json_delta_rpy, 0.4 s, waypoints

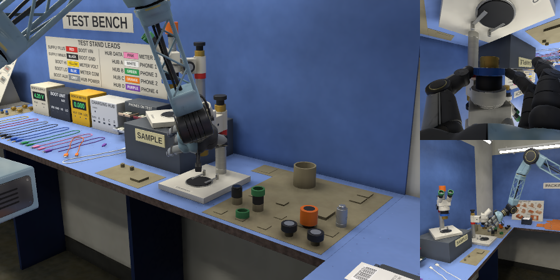R 843 16 151, 75 49 -46, -54 84 2, 65, tips 0 -46 176, 30 95 176, 0 42 178, -30 94 176. Base. Camera -322 -855 599, 78 56 -29, 58 -82 -2

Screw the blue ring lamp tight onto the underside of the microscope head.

{"arm": {"position": {"x": -1.4, "y": 2.4, "z": -0.2}, "rotation": {"roll": 0.2, "pitch": 0.1, "yaw": -21.9}, "grip": 0.47, "thumb": {"thumb_x": 0.0, "thumb_y": -2.6, "thumb_z": 0.0}, "index": {"index_x": 0.0, "index_y": 26.9, "index_z": -16.5}, "middle": {"middle_x": 0.0, "middle_y": 2.8, "middle_z": 0.0}, "ring": {"ring_x": 0.0, "ring_y": 27.4, "ring_z": -17.2}}, "base": {"forward": 0.2, "left": 0.0, "turn_left": 0.0}}
